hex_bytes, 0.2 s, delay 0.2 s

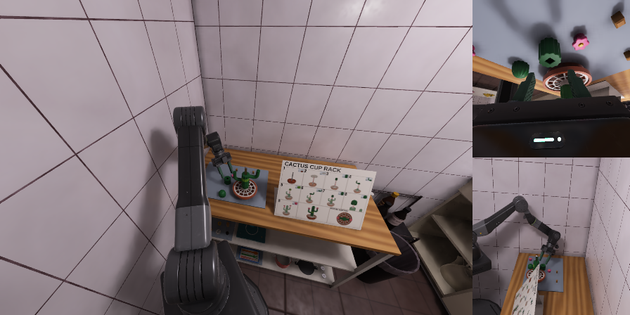R -55 695 665, 33 84 -42, 79 0 62, 57. Camera 1542, 0 65 76, 100 0 0

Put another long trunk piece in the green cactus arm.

8008008008008008007B5
